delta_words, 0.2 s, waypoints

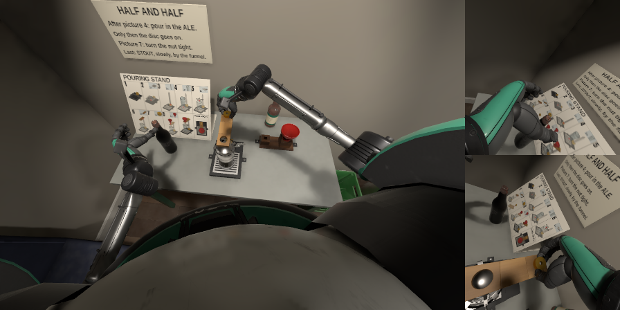R -17 454 441, 0 100 2, -69 -2 72, 20, tips 14 31 123, 24 67 125, 7 65 124, -10 41 61, -21 40 55. L -311 412 328, 11 27 96, 99 0 -11, 88, tips 15 5 124, 21 -98 126, 4 -98 125, -13 -98 121, -28 -97 106. Base. Head -14 60. Camera 704, 0 87 49, 100 0 0

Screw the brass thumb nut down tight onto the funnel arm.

R left 1 up 1 away 2 cw 29 tipleft 1 close 15t504518494i498489497m499493497r500500499l501500500 L right 0t500500500i500501500m500500500r500500500l500499500 B500500500 E500499
